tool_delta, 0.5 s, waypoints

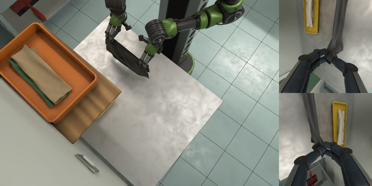R -149 1117 626, -37 83 -42, -55 -56 -63, 0, tips 0 -8 145, 12 3 147, -12 4 146. L 18 1118 480, -37 83 -42, 55 56 62, 0, tips 0 9 145, 12 -4 147, -12 -3 146. Base. Camera 2141, 0 96 28, 100 0 0

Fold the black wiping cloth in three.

R499501549507500500500t500525486i500480489m500481490 L500499550493500500500t500476487i500519490m500518491 B500500500
